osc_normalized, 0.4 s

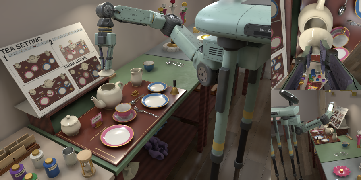R 627 277 229, -13 28 -95, -90 -43 0, 16. Base. Camera -219 843 643, 66 -57 -49, -69 -72 -9

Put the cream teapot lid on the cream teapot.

[-0.002, 0.026, -0.250, -0.005, 0.001, 0.009, 0.85, 0.000, 0.000, 0.000]
